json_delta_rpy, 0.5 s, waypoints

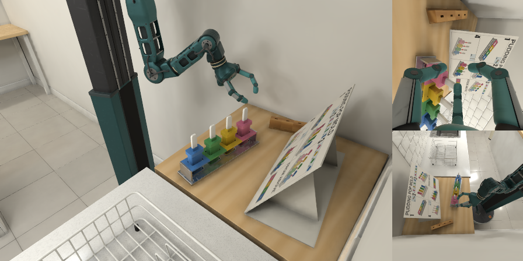R 487 -46 1080, 77 -30 -57, 35 -54 76, 49, tips 0 -34 152, 28 16 152, -29 16 152. Base. Camera 599 -906 1549, -28 76 -59, 95 32 -5

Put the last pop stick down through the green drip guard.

{"arm": {"position": {"x": 39.0, "y": 30.2, "z": -39.3}, "rotation": {"roll": -24.0, "pitch": 7.2, "yaw": 31.8}, "thumb": {"thumb_x": 0.0, "thumb_y": -0.1, "thumb_z": 0.0}, "index": {"index_x": -0.6, "index_y": -0.3, "index_z": -0.1}, "middle": {"middle_x": 0.6, "middle_y": -0.2, "middle_z": 0.0}}, "base": {"forward": -0.1, "left": 0.0, "turn_left": 0.0}}
